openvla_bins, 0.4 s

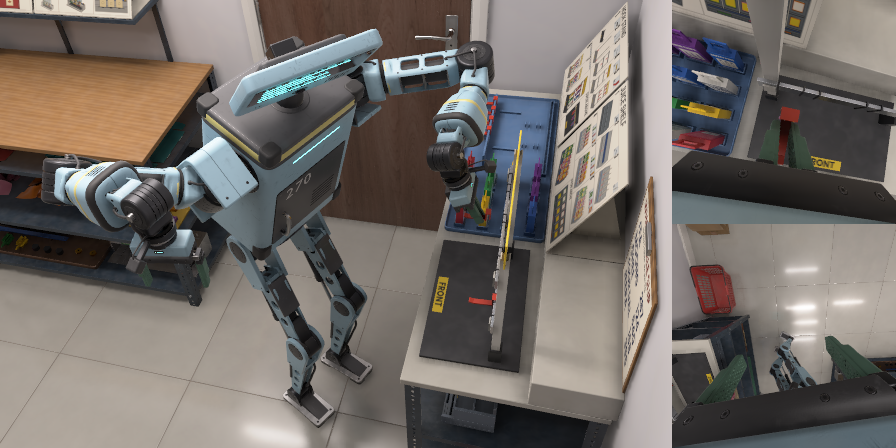R -319 111 1377, 9 71 70, -99 -1 13, 110. L 369 -20 1775, 50 68 53, -25 70 -66, 13. Base. Camera 1448, -10 -71 -70

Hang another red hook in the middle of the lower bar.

128 128 128 128 128 128 255 102 180 85 126 129 129 0 128 128 128
